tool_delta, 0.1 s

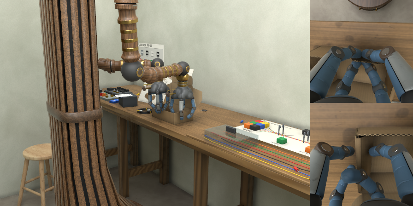R 157 550 1975, 0 100 1, 18 -1 98, 0, tips 0 -35 179, 35 2 179, 0 -26 113, -35 0 179. L 26 538 2046, 5 98 -18, -98 8 17, 3, tips 0 15 177, 14 2 176, 0 -8 177, -9 2 178. Base. Camera 594, 0 23 97, 100 1 0

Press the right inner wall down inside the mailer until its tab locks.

R496498504501500500500t500500500i499499500m500500500r500500500 L499502505499500500497t496483489i488488493m495536469r536510470 B500500500
